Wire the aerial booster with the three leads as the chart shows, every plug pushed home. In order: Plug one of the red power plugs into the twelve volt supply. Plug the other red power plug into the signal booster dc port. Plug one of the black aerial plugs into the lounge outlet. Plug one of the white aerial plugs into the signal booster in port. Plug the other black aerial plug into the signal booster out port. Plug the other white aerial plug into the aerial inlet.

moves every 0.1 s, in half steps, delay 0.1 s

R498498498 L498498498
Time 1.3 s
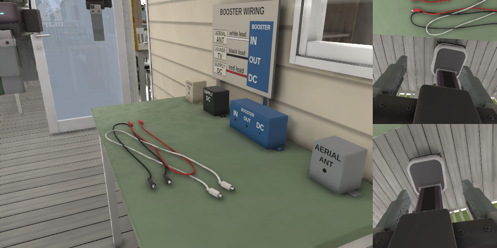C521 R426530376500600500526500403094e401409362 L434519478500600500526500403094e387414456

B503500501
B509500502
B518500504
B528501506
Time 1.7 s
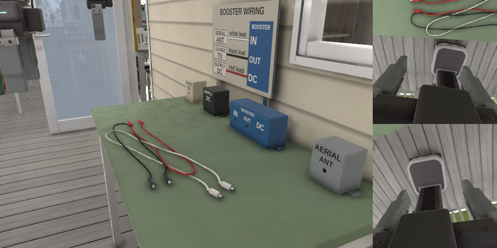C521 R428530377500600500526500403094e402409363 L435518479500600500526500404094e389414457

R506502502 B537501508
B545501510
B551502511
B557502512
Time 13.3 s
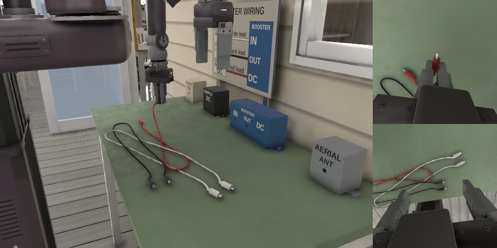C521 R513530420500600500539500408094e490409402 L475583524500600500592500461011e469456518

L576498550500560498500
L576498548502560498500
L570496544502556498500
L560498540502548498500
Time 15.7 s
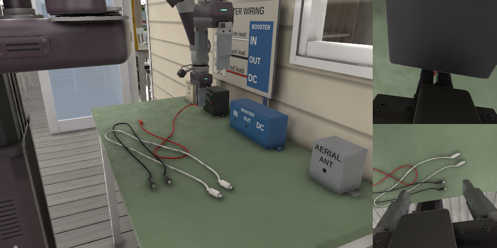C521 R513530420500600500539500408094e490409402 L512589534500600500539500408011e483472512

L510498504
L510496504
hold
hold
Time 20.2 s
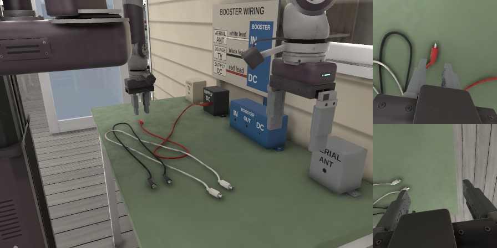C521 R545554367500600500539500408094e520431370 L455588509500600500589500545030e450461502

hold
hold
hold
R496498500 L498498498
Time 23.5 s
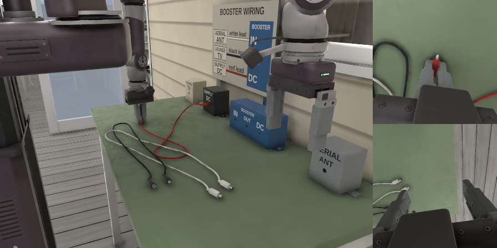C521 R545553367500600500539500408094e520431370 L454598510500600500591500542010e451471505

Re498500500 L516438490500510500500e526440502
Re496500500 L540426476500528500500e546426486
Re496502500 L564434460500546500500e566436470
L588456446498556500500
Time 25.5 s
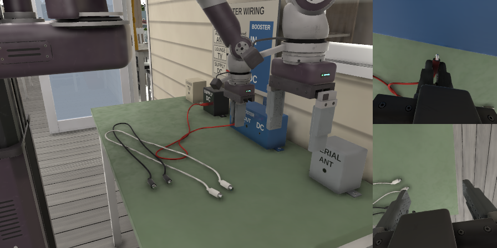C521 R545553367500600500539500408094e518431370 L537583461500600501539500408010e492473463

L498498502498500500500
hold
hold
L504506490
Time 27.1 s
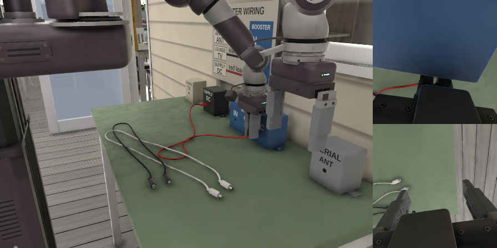C521 R545553367500600500539500408094e518431370 L547590453500600500538500408010e495486459

L510498506
hold
hold
L506500504
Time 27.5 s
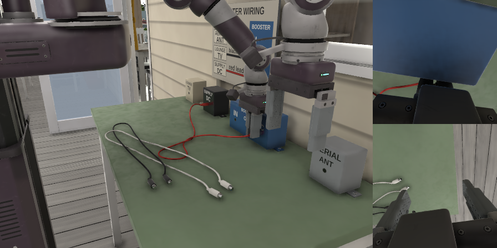C521 R544553367500600500539500408094e518431370 L547590454499600500538500408010e495487459

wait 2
L510500504
L512500506
L514500508
L516500508
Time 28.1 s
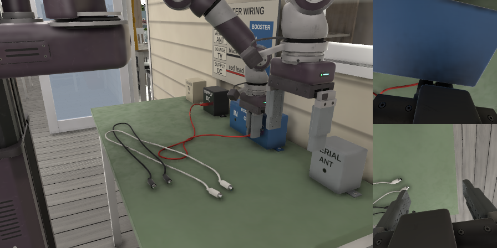C521 R544553367500600500539500408094e518431370 L548590454499600500538500408010e495488459

L520500508
L522500510502500496500
hold
L502500502500500496500
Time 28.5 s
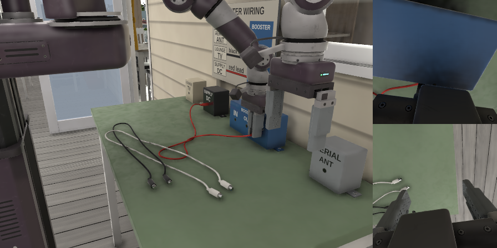C521 R544553367500600500539500408094e518431370 L549590454498600500538500408010e496490460

hold
hold
hold
L502500502
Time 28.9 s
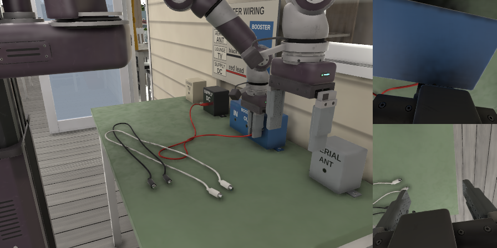C521 R545553367500600500539500408094e518431370 L549590454499600499538500408010e496489460

hold
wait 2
L502500502502500498520
hold
hold
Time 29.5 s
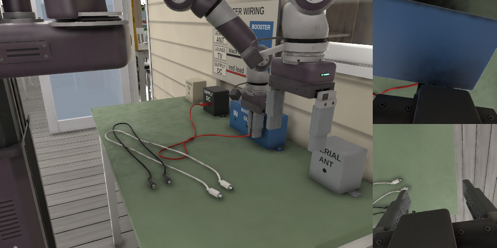C521 R545553367500600500539500408094e518431370 L549590454499600500538500408012e496489459

hold
hold
hold
hold
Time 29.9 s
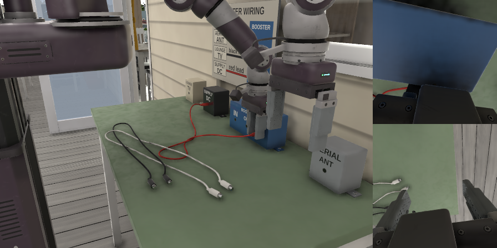C521 R545553367500600500539500408094e518431370 L550590455500600500538500408030e496489459

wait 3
L496498502
hold
L496496502
hold
hold
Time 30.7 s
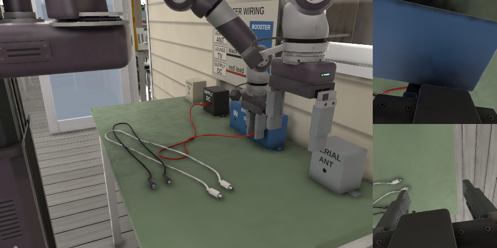C521 R545553367500600500539500408094e518431370 L549590455500600500538501408030e496488459

hold
hold
Le508490500
Le514484500
Re500502500 Le516484500
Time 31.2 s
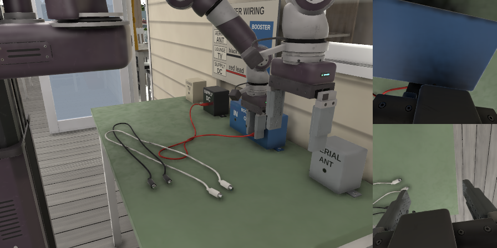C521 R545553367500600500539500408094e518431370 L549590455500600500538500408030e496487459

L490490498
L474470490
Re502502498 L460456480500508500500e498426486
Re500502500 L446458470500526500500e492424480
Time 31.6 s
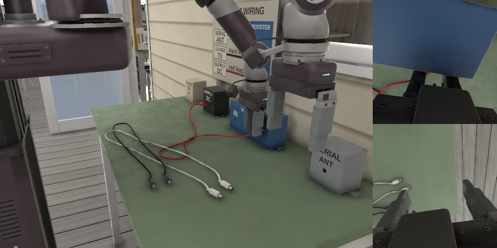C521 R545553367500600500539500408094e518431370 L547586453500600500538500407030e498481458

L434468462500542500500
L428482454500552502500
L424490450500556502500
L424496448500556502500
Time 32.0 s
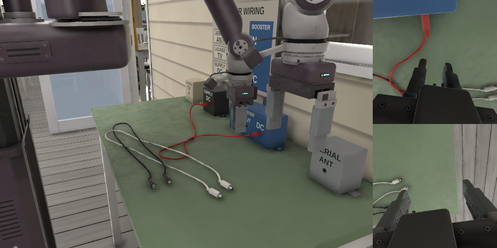C521 R545553367500600500539500408094e518432370 L533581444501600501508500400030e495466453

L424500448500556502500
L424500448498558502500
L424500446498558500500
L424500446500556500500
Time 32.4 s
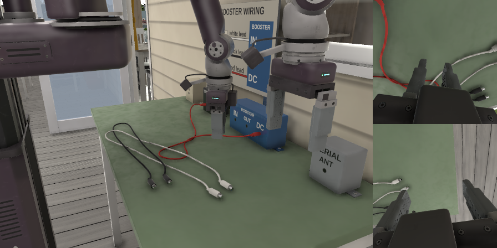C521 R545553367500600500539500408094e518432370 L518581433501600500467500406030e490460444

L424502448500556502500
L424504448500556502500
L426506448498556500500
L426510448498556500500
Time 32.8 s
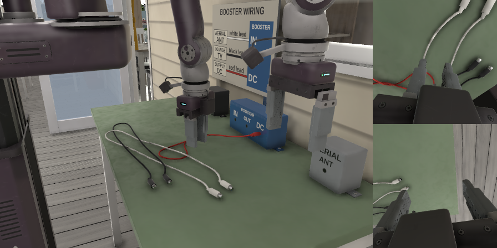C521 R545553367500600500539500408094e518432371 L503581422501600500432501427030e483458434

L430516452500554500500
L438522458500548502500
L448524464500540502500
L460522472498532500500
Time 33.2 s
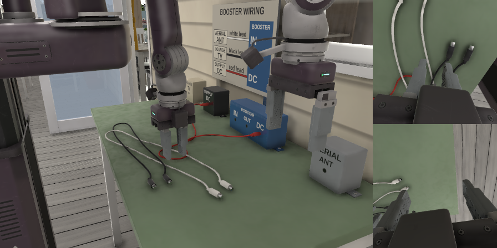C521 R545553367500600500539500408094e518432371 L489585412500600500410500456030e476459424

L472516482498522500500
L486508492500512500500
hold
hold
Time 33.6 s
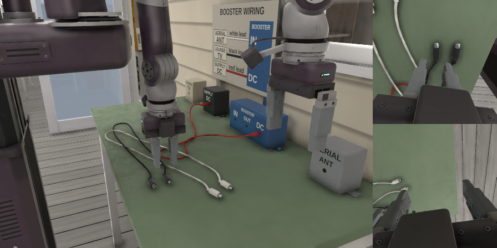C521 R545553367500600500539500408094e518432371 L485588409500600500405500469030e473463419

hold
L498508498498490500500
L498516496498482500500
L498520494500478500500
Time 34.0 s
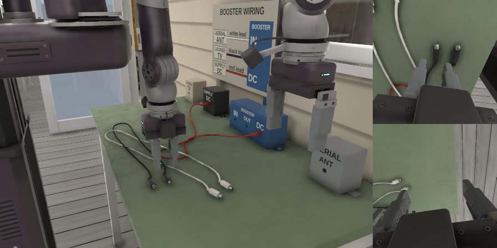C521 R545553367500600500539500408094e518432371 L485590408500600499406500465030e473463419

L498518494500480500500
Re498500498 L498520496500488500500e510518488
L498520500e512518488
L498520502
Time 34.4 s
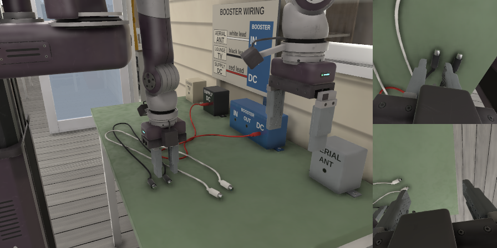C521 R545553367500600500539500408094e518432371 L485594407500600500411500455030e474468417

L498516500500500500485
L498514500
L498510500
L498504502
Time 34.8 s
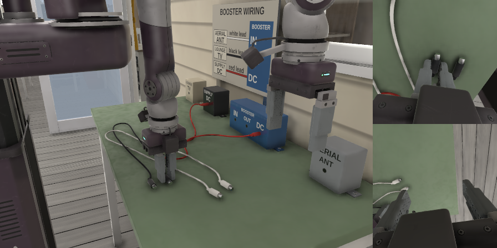C521 R545553367500600500539500408094e518432371 L485598407500600500411500455015e475471416

hold
L498498502500500498485
hold
hold
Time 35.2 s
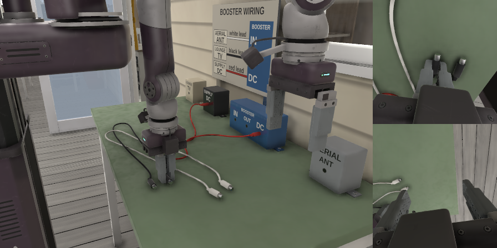C521 R545553367500600500539500408094e518432371 L485598407500600500411500455012e475472416

hold
L506478504
L514456508
L512442508
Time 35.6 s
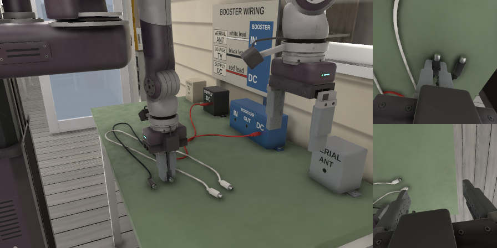C521 R545553367500600500539500408094e518432371 L486595408501600500411500455012e475471417

L502442504500500502500
L490450496
L482460492
L484476496
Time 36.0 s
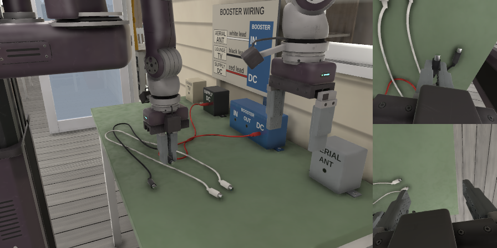C521 R545553367500600500539500408094e518432371 L486584408500600499411500455012e474460419

hold
hold
hold
hold
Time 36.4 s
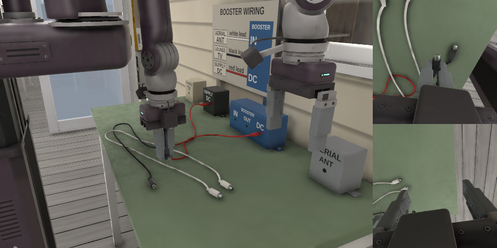C521 R545553367500600500539500408094e518432371 L485583407500600500411499455012e473457418

B500501500
B499509500
B497523499
B496538499
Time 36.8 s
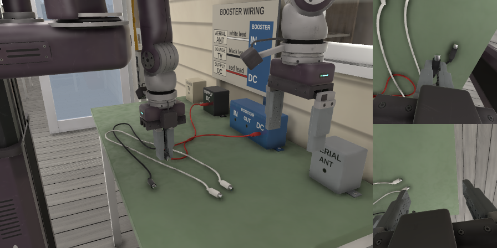C521 R544554369500600501539501408094e517432372 L484583409499600500411500455012e472457420

L492496508498500498500 B495550499
B494554498
B494552498
B495544499
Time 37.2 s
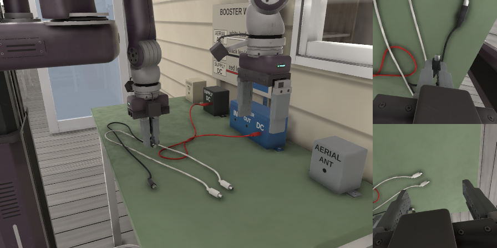C521 R533553388500600500538500408094e507431388 L473582428500600499411500455012e463457436

B497531499
L502500496 B499515499
hold
hold
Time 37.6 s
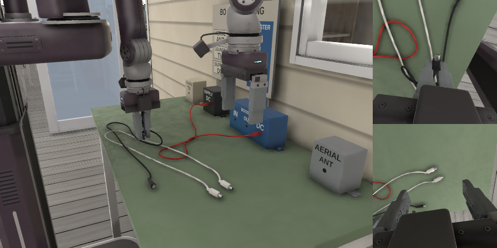C521 R527553397500600500538500408094e501432400 L468582438500600499410500455012e456457448

hold
hold
hold
hold
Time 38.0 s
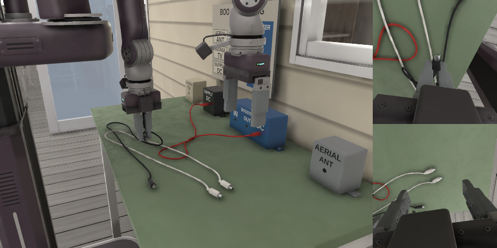C521 R528553396500600500538500408094e501432400 L469583437500600499410500455012e456457448

hold
hold
L504498530500490500500
L512498562500478500500
